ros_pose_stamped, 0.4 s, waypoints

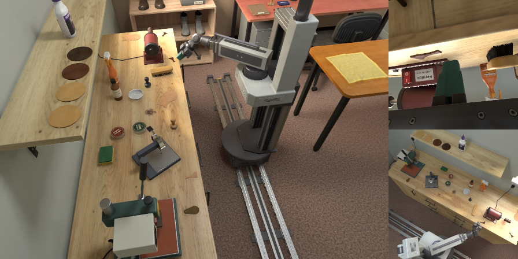R 504 -270 49, 72 0 -70, 0 100 0, 0. Base. Camera 617 1251 1077, -9 -64 -76, -99 15 -2
pose: {position: {x: 0.5044, y: -0.2704, z: 0.0486}, orientation: {x: 0.001, y: 0.921, z: -0.002, w: 0.389}}
gripper: {position: 0.0000}
base: {forward: 0.0000, left: 0.0000, turn_left: 0.000}

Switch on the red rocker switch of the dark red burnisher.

pose: {position: {x: 0.5683, y: -0.3985, z: 0.0428}, orientation: {x: 0.004, y: 0.930, z: -0.001, w: 0.368}}
gripper: {position: 0.0003}
base: {forward: -0.0001, left: -0.0001, turn_left: 0.000}
